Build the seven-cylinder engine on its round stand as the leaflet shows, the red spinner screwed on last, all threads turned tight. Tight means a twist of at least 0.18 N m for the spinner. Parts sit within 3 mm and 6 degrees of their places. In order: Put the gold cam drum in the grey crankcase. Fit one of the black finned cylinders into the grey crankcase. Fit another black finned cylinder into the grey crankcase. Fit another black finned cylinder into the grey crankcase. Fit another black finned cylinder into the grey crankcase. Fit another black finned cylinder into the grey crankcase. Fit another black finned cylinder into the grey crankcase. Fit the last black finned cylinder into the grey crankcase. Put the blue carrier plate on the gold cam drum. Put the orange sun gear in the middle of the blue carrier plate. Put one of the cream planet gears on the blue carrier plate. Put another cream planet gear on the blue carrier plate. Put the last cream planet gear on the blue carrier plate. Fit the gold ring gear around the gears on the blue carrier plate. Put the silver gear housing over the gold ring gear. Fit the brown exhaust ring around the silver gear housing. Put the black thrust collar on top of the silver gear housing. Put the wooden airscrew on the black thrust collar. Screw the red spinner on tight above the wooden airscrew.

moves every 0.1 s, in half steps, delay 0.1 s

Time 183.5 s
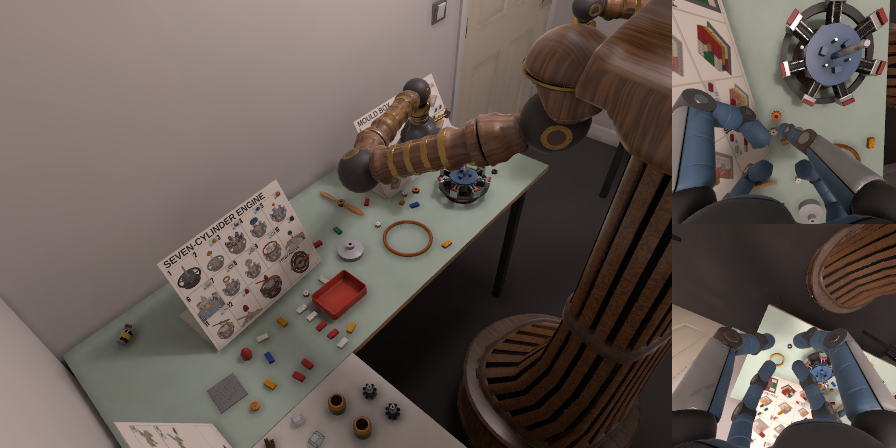C545 R663715594500600500410500457043t500468679i532500679m500531679r468500679e766661596 L552762581513599507598488481015t500500679i534500632m500466632r466500632e499690482

L480528500503470500500
L488526499503480500500
L496522499502490501500
L498516496
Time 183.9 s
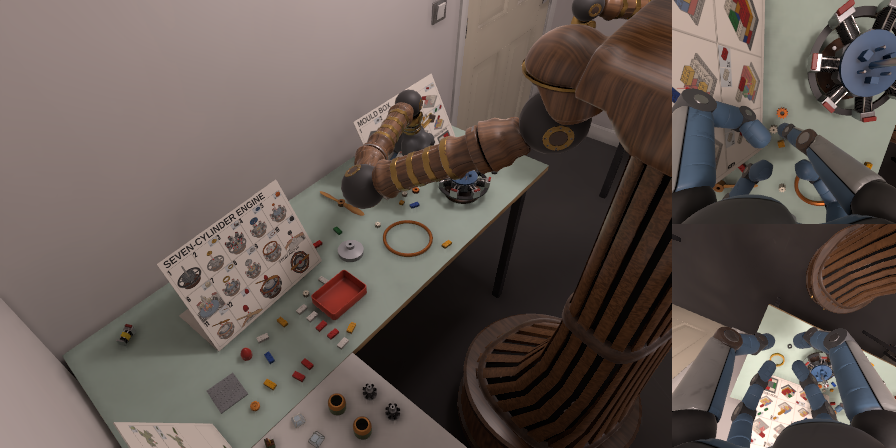C545 R663715594500600500410500457043t500468679i532500679m500531679r468500679e766661596 L547769582513599512599487507015t500500679i534500632m500466632r466500632e501696476

L500510497
L500506497
hold
hold
